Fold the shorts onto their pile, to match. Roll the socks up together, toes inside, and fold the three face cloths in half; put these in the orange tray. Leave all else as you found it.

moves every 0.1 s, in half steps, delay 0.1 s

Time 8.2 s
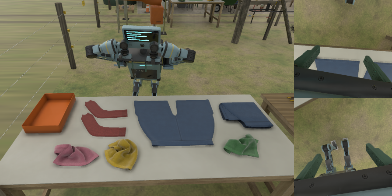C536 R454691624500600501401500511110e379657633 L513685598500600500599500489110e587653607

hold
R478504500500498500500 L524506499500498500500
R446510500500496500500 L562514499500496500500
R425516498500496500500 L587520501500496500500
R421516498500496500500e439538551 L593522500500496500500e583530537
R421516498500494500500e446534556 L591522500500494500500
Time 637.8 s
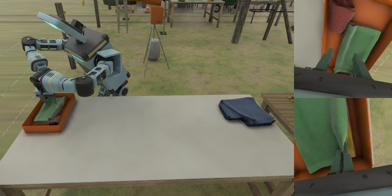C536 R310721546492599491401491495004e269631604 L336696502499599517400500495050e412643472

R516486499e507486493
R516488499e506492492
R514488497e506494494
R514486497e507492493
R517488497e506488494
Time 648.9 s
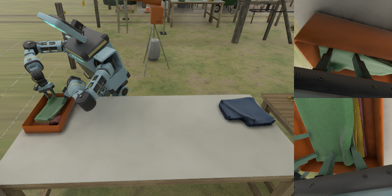C536 R313723549529595492404529495040e261644617 L337724543446584497505500400050e406675478

R496488499500500514500
R497480497500500514505
R499476496500500514500
R500478497499500513500
R499486499499500507500
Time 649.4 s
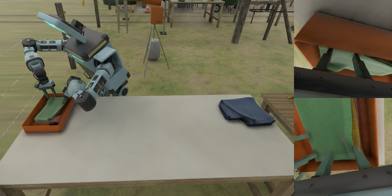C536 R312718548516598492401516495050e263638614 L337724543446584497505500400050e406675478

R500496500
Re501494499
hold
hold
hold
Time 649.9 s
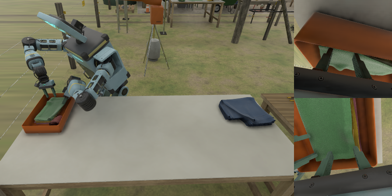C536 R313717548514599491401514495050e264635613 L337724543446584497505500400050e406675478

hold
R500492500 L501492499
R497482500 L503484500
R497478500 L503480500e494482494
R497478500501500501510 L501476499499500499510
R493466496 L507462493500500492500
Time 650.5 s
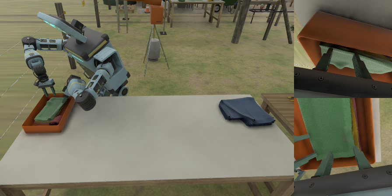C536 R312714548514599492401514495050e264633614 L337720543446584497505500400050e405671477

R489454489500500500519 L511448486501500484516
R486450489e501474507 L516442482501500479500
R486452489500500500510e504474504 L517442480501500479510e500462494
R487456484506500500500e508478494 L517446472501500476500e506442489
R490460484510498499510e511484483 L521452465501500473510e504456493
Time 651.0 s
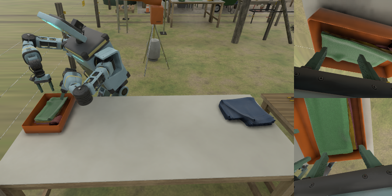C536 R309702546514599492401513495080e264628616 L340707540458591498505500400080e405661475

R490458482510498501500 L520448460501498473500e514442492
R490462482511498500510 L521452462503500472510
R490458482511498500500 L521448462501500473500
R490464484513498501510 L523452463503500472510
R489460483511498503500 L521448462501500473500
